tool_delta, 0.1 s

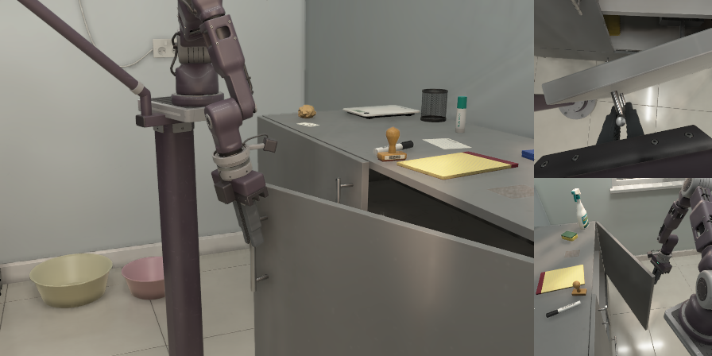R -32 407 1061, 20 97 16, 61 0 -79, 12. Camera 1168, 0 26 97, 100 1 0

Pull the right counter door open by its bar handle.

R473504493501500496488
